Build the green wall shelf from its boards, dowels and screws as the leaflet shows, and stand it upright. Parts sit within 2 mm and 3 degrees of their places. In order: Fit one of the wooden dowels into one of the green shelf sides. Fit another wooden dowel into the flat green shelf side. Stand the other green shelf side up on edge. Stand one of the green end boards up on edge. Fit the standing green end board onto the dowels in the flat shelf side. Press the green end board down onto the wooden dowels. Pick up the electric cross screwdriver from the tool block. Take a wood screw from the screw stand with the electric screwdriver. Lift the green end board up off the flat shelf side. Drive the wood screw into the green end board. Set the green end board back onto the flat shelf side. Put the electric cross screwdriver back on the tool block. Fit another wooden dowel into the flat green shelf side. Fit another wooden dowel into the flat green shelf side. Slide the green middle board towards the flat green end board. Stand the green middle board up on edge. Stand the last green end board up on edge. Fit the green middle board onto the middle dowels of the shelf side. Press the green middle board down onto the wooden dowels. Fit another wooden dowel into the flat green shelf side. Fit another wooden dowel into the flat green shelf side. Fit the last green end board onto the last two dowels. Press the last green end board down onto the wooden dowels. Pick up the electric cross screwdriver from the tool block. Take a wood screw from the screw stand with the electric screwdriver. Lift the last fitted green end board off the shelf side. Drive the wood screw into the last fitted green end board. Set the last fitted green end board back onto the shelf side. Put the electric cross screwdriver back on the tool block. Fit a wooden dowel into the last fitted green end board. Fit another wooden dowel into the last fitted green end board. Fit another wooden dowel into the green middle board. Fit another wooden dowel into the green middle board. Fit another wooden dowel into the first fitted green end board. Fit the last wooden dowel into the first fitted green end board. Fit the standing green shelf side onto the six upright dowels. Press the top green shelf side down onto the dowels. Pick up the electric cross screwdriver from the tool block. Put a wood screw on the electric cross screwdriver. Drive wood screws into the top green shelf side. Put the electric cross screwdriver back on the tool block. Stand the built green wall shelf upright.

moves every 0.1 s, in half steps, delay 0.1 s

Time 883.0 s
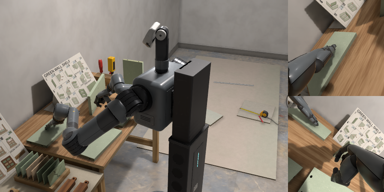C529 R436750667500600500410500543007t517529608i525563609m506544575r487540567e542727678 L380768623507599491567489427030t558397574i533357596m506343596r478356597e422710524

L562534468r501504505
L563534470m500522521e506498484
L560534469m500524522r500503504
L562536468m500525523
L560536469r500503503
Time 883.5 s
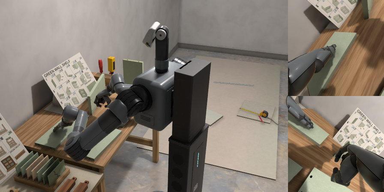C529 R436750667500600500410500543007t517529608i525563609m506544575r487540567e542727678 L393768618507599492567489427030t558397574i533358597m506344597r478357598e426710515

L558534469m500526523
L552532470m500527524
L538522478m500528524r500502502
L521510485m500529524r500501501
L510502489m500528523
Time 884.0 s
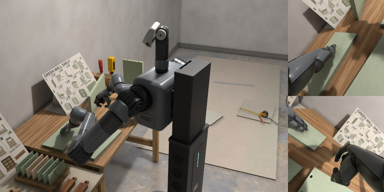C529 R436750667500600500410500543007t517529608i525563609m506544575r487540567e542727678 L402766614508599491567488427027t558397574i533360600m506348602r478359600e428710510

L506494490i500499498r500498498
L506486490i500497497r500498497
L506482492m500522515r500498497
L503488495i500498498m500516510
R500500500 Lm500509505r500499499
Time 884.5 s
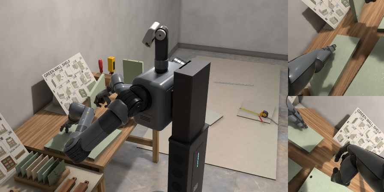C529 R435750667500600500410500543007t517529608i525563609m506544575r487540567e542727678 L402761613512598487566482427017t558397574i533357597m506370620r478356597e426707511

Lm500502501
Lm500498499
L505504495m500495498
L519498485m500493496
L531492474m500493495
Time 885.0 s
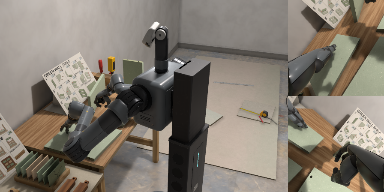C529 R435750667500600500410500543007t517529608i525563609m506544575r487540567e542727678 L404760611513598485566480427019t558397574i533357597m506365618r478356597e426707510

L534494471m500491493
L529500476m500489490
L519512485m500491491
L507522494m500494494
L500524500m500494493
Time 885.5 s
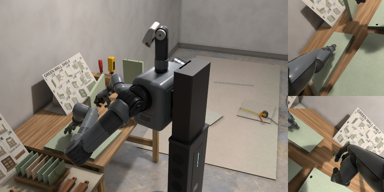C529 R435750667500600500410500543007t517529608i525563609m506544575r487540567e542727678 L410762606514598485566480428026t558397574i533357597m506352606r478356597e429706505

L500524500e500502502
L502524500m500497497
L500526498
L500530498m500501502
L500532498m500504505
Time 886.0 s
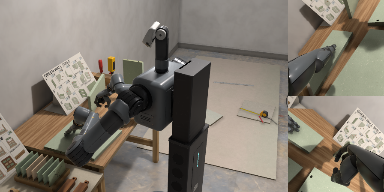C529 R436750667500600501410500543007t517529608i525563609m506544575r487540567e542727678 L410766606511598487566483427031t558397574i533357596m506342595r478356597e430707504

L501528498m500506507
Lm500507509
Lm500507508r500501502
L501522496i500502502
L500522498m500507509
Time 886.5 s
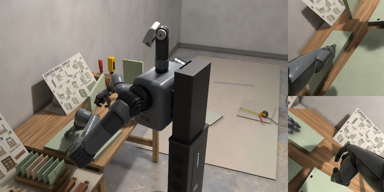C529 R436750667500600501410500543007t517529608i525563609m506544575r487540567e542727678 L410767607509599489567486427031t558397574i533356595m506342594r478355596e432708504

L485520508m500508510
L472520519i500502502m500508511
L465522525i500502502m500509511
L468520522m500510512r500502501
L480508511i500502503m500513514
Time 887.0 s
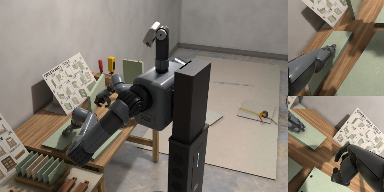C529 R436750667500600501410500543007t517529608i525563609m506544575r487540567e542727678 L404767612509599489567486427030t558397574i533358596m506343596r478356597e429710509

L492498502i500501502r500501500
L497488497m500513514
L499480496i500499499r500499499
L501472498m500510510
L501468498i500499498m500508507
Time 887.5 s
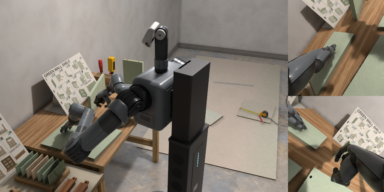C529 R435750667500600500410500543007t517529608i525563609m506544575r487540567e542727678 L403762613513598486566481427024t558397574i533358598m506355610r478356597e426707511

L500478500m500499499
Lm500493493
Lm500491492
Lm500492492
L500496500
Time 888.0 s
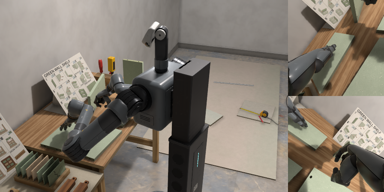C529 R435750667500600500410500543007t517529608i525563609m506544575r487540567e542727678 L403759612514598485566479428027t558397574i533358596m506349604r478356597e425706511

L500476500
L500456500
L500448500
L500452500
L500470500
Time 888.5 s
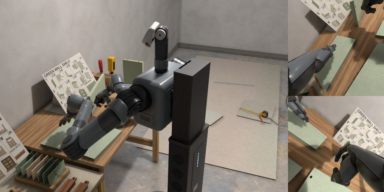C529 R435750667500600500410500543007t517529608i525563609m506544575r487540567e542727678 L403749612514598485566480427028t558397574i533357596m506347602r478356597e423703511

hold
hold
hold
Lt501501501i500503505m500501501
Lt502508506i497521519m500523517r501508508
Lt498521512i494552531m500570521r505547523
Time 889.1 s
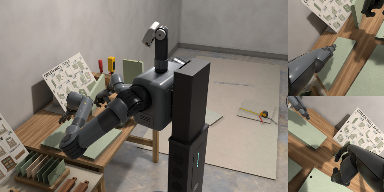C529 R435750667500600500410500543007t517529608i525563609m506544575r487540567e542727678 L403748612514598485566479427025t558398576i533361602m506352606r478357598e423703511

Lt488534513i492582525m500600490r508589506
Lt475544506i493570509m500583460r508591468
Lt470540498m500542456r504557449
Lt477527494m500510477
Lt488513496m500502493
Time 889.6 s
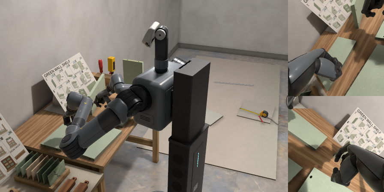C529 R435750667500600500410500543007t517529608i525563609m506544575r487540567e542727678 L403748612514598485566479427000t535449587i523455623m506456580r487459571e423703511

Lt490505495i500498500m500500495r500501495
Lt490503494 B500500504
Lt490504496r500500499 B500500517
Lt491504494i501489505 B500500535
R497500497 L499500496t491504495i501487506 B500500552
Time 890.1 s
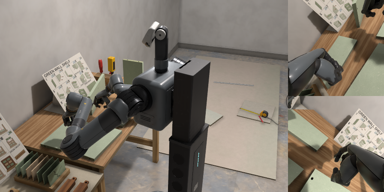C529 R431750663500600500408500539007t517529608i525563609m506544575r487540567e537727679 L401748607514598485569479431000t535453587i523465618m506456575r487460567e426703506

Lt491504494 B500500562
L499500496t491504496i501488505 B500500566
Lt497502497i500497501 B500500562
Lt498501499 B500500553
Lt499500499i500499501 B500500539
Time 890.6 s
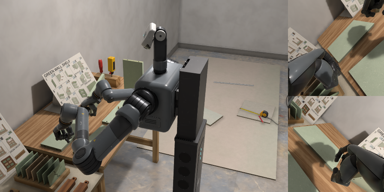C529 R414750638500600501401500517007t517529608i525563609m506544575r487540567e513727678 L398748577518598489583479448000t525458581i524451624m506456575r487460567e445702485

L500500502t499499499 B500500522
R502500502 Li500501500
R502500504 L500500504i500503499
Lt499499500
hold
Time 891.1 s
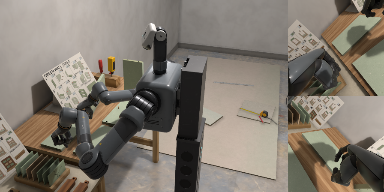C529 R412750634500600501401500513007t517529608i525563609m506544575r487540567e510727677 L398748572518598490585479451000t524457581i524452624m506456575r487460567e448703482

hold
L500500500
hold
hold
hold
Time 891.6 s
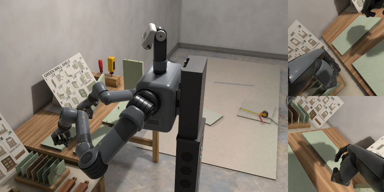C529 R412750634500600501401500513007t517529608i525563609m506544575r487540567e510727677 L398748572518598489585479451000t523456581i524452624m506456575r487460567e448703482

hold
Rt504502501i500503502m500500501
Rt524513502i502519509m500500514r500499507
Rt542531496i504546508m500529544r500509533
Rt544547482i506565494m500581543r497550552
Rt525556469i506559480m500601515r492593531
Rt499548469m500579487r491595498
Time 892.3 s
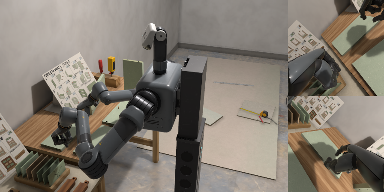C529 R412750634500600501401500513025t565564601i531619615m506591626r486563613e510727677 L398748572518598490585479451000t523456581i524452624m506456575r487460567e448703482

Ri502513488r494560477
Rt492509494i500499500m500508494
Rt496495504i497479518m500479513r500497502
Rt495479511i494448527m500432515r505452521
Rt485466511i492426521m500404483r508410503
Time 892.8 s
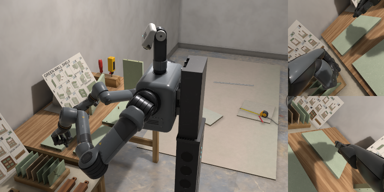C529 R412750634500600501401500513017t559598579i532628611m506635616r479639602e510727677 L398748572518598490585479451000t523456581i524452624m506456575r487460567e448703482

Rt472456503i493428507m500422456r507409466
Rt470461496m500462455r504445452
Rt480476495
Rt488488494m500499492
Rt491496496r500499494
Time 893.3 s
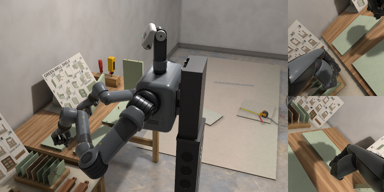C529 R412750634500600501401500513000t535548586i523541621m506544577r487540572e510727677 L398748572518598489585479451000t523456581i524452624m506456575r487460567e448703482

R498500504500504498500t492497495i500505502r500500495 L494502504500496500500
R491502511498510496500t492497496 L479504511498488502500
R483504519497516492500t492497495 L463508520494480502500
R478508527495522488500t492496496 L450514529492474501500
R474508534495528486500t493496495 L440516534492468501500
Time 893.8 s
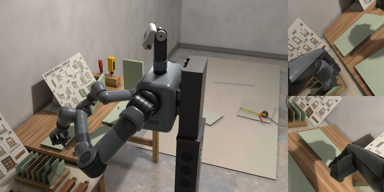C529 R410751637505600498403505522000t534547586i523537619m506544575r487540567e506727676 L392749575519598489590479461000t523456581i524452624m506456575r487460567e443706490

R471508538495530484500t493495496i501509504 L435516536492464503500
R469508538495530484500t493495495 L433514538492464503500
R471510538495530484500t493496497i501510504 L433516538492464503500
R471508540495532484500t497499497i501507502 L433516536490464505500
R471508538495532484500t498500498i500503501 L431516536490464505500
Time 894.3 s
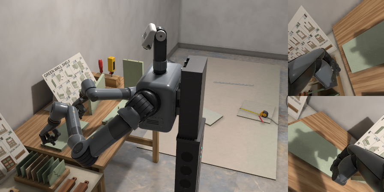C529 R403754647519598490414522547000t528541582i523545623m506544575r487540567e496725671 L375754585521597488597478494000t523456581i524452624m506456575r487460567e433708513

R471508538495532484500t498501498i500501500 L433514536492464505500
R471510538495530484500i500499500 L440516534492466503500
R471510538495530484500t498502499i500498500 L448512529494472504500
R471508540495532484500 L460508521496478504500
R473508538495532484500t498501499 L475504512498486504500
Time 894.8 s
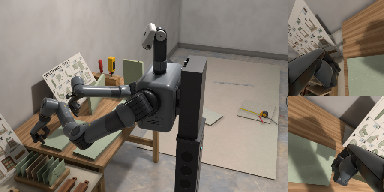C529 R396756658530593477437537568000t525543581i523547624m506544575r487540567e484720667 L359757595523596487595481525000t523456581i524452624m506456575r487460567e429704536

R473508538495530484500t499501499i500501500 L490502503
R474508536495530484500i500501500
R476508534497528486500
R480508529497524490500 L500500500
R484506525499518492500
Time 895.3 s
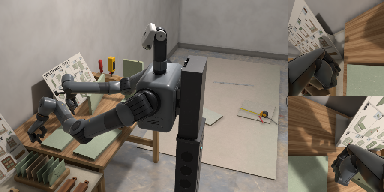C529 R389759667536586463464549579000t524543581i523547624m506544575r487540567e471709662 L357758596522597487594482529000t523456581i524452624m506456575r487460567e428704538

R491502515498510494500
R496500506500504498500
hold
hold
hold
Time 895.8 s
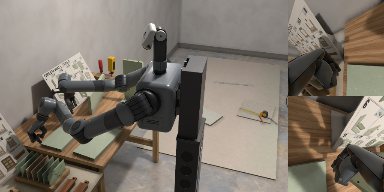C529 R387760669536584460471551581000t524543581i523547624m506544575r487540567e468706661 L357758596522597487594482529000t523456581i524452624m506456575r487460567e428704538

hold
hold
L500500502
hold
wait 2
R502514494 L498514502
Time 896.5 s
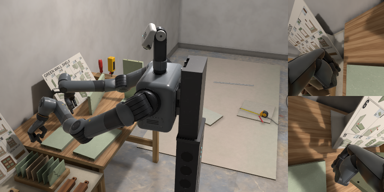C529 R387760670536584460471551581000t524543581i523547624m506544575r487540567e468706661 L357758596522597487594482529000t523456581i524452624m506456575r487460567e428704539

R503528490 L496528504e499498512
R503534492 L498532506
R502528496 L498528504
R500522496 L502524502
R498518494 L502518504
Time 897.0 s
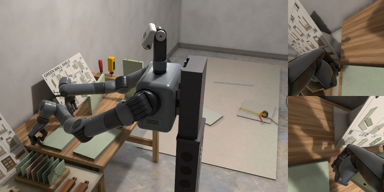C529 R388766668536584460471551581000t524543581i523547624m506544575r487540567e468708659 L356765597523596487594482529000t523456581i524452624m506456575r487460567e429704542

R497510492 L503510508
R497506490 L503506510
R495504490 L505504510
R495502490 L505502512
R497502492
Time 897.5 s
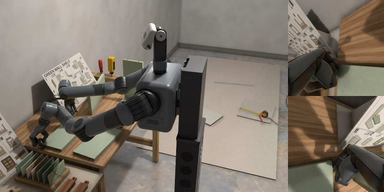C529 R387769666536584460471551581000t524543581i523547624m506544575r487540567e467707657 L357767599522597487594482529000t523456581i524452624m506456575r487460567e430705544

L503504508
R496502494 Li500502499
Li500503499
hold
R499498492500498504500 L503500508i500502500
R499492492502498506500 L503496508502502502500i500504499
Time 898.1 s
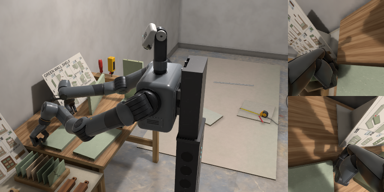C529 R387768666535585461470550581000t524543581i524548624m506544575r487540567e468708657 L357767599522597487594482529000t523456581i524451625m506456575r487460567e430705544

R498490494502500506500 L505492508502502504500
R500486494502500506500 L506488506504500506500i500506498
R503482492501500510500i500498499 L508484505504500506500
R503480492503500512500 L508480505504502506500
R503480492503498510500i500497499e521514517 L508480505504502506500i499508497
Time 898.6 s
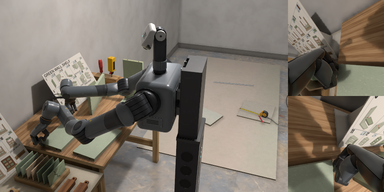C529 R387765666529588463467545583000t524543581i524549624m506544575r487540567e473713661 L358764599517598488595487529000t523456581i524450625m506456575r487460567e430706539

R505480490503498510500 L508480505504502506500
R505478490503500512500 L510478505505500508500i499509497
R505476490503500514500 L510476505505500508500
R505474490505498514500 L510474505505502508500i499509496
R505472490505498516500 L510474507505502510500
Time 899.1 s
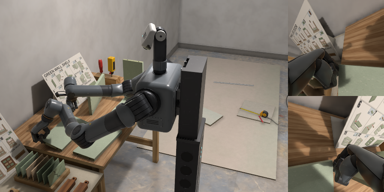C529 R388760665519593468463537585000t524544581i524549625m506544575r487540567e479717665 L359759598510599492596493529000t523456581i524452624m506456575r487460567e430707533

R505474490505498516500i500496498 L512474507505502510500i499507497
R507474490505500516500 L512472507505502510500
R509474489505500516500 L514472505505502510500
R509474487505498516500i500494497 L514474505505502510500e502498476
R509476487505498516500 L516476505505502510500i500506498
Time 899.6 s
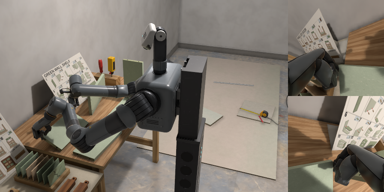C529 R390754664505596474458526587000t524544581i524549624m506544575r487540567e486721667 L361752597500600495596501528000t523457581i523453624m506456575r487460567e431708527

R511476487505498516500 L516476505507502511500
R511478485505498516500i500494497 L518478503507502509500
R513478485505498516500 L520478503505502510500i499507497
R513478485505498518500 L520478503505502510500i499508497
R513480485505498518500 L520480503505502510500
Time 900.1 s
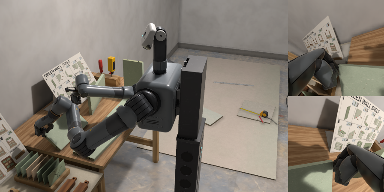C529 R393749663491598480455514588000t524543581i524548624m506544575r487540567e494725669 L364747596490600500595509529000t523457581i524452624m506456575r487460567e432709521

R515482483505498516500 L520482503505502510500
R515482483505498516500i500495497 L522482503505502510500i499508496
R515484483505498516500 L524484502505502508500
R519484481505498516500i500496498 L526484502505502510500i499509496
R521486481505498516500i500496498e531508510 L528486500505502510500i499512495
